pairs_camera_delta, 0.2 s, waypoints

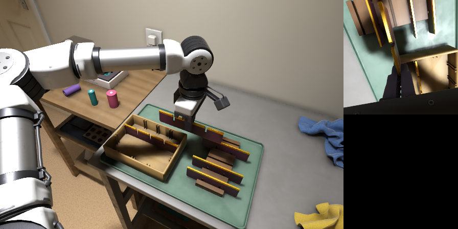R 51 31 615, 0 71 70, -45 63 -64, 4. Camera 575, 1 -72 -70

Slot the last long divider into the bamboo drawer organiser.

position x=-57 y=+8 z=-5 rotation rx=-0.3 ry=-0.1 rz=+0.1 grip=-4
